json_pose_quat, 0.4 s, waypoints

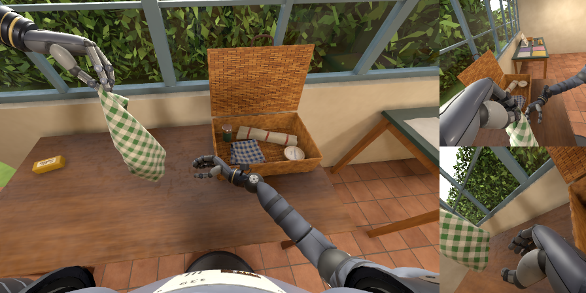R 455 91 200, -20 97 -14, 98 20 0, 36, tips 15 22 124, 21 73 125, 4 72 125, -12 73 121, -28 75 109. L 467 268 548, -32 -41 -85, -55 81 -18, 0, tips 15 -40 126, 22 -53 126, 4 -53 127, -12 -47 122, -28 -49 109. Base. Head 0 52. Camera 126 2 765, 62 0 -79, 0 -100 0
{"right": {"position": [0.455, 0.091, 0.200], "rotation": [0.507, -0.476, -0.587, -0.415], "gripper": 0.036, "thumb": [0.015, 0.022, 0.124], "index": [0.021, 0.073, 0.125], "middle": [0.004, 0.072, 0.125], "ring": [-0.012, 0.073, 0.121], "little": [-0.028, 0.075, 0.109]}, "left": {"position": [0.467, 0.268, 0.548], "rotation": [0.219, 0.261, -0.927, 0.158], "gripper": 0.000, "thumb": [0.015, -0.040, 0.126], "index": [0.022, -0.053, 0.126], "middle": [0.004, -0.053, 0.127], "ring": [-0.012, -0.047, 0.122], "little": [-0.028, -0.049, 0.109]}, "base": [0.000, 0.000, 0.000], "head": [0.001, 0.907]}

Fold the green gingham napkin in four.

{"right": {"position": [0.454, 0.091, 0.200], "little": [-0.027, 0.075, 0.109]}, "left": {"position": [0.467, 0.266, 0.548], "rotation": [0.219, 0.261, -0.927, 0.157], "thumb": [0.017, -0.064, 0.116], "index": [0.020, -0.038, 0.120], "middle": [0.005, -0.045, 0.123]}}
